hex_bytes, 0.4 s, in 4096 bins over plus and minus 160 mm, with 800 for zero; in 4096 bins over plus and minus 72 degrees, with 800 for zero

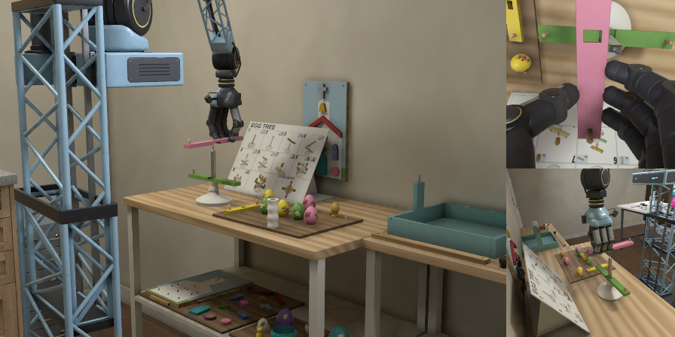R -95 281 2425, 0 100 1, -70 -1 72, 25, tips 0 -25 175, 30 23 178, 0 23 178, -30 24 178. Camera 527, 0 16 99, 100 1 0

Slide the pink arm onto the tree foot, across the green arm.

70E95987D7E8818826EF6800800800800800800800800800800800800
